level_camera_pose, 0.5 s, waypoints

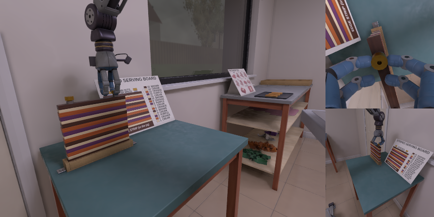R -195 77 574, 1 100 -1, 49 -1 -87, 20, tips 18 -18 131, 18 18 131, -18 16 130, -18 -16 130. Base. Camera 1132, -1 23 97, 100 4 0
R451519394501600499549499413020t500500500i500500500m500500500r500500500 B500500500

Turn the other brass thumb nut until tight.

R450519396500600499502499400002t500518490i500473483m500476486r500524486
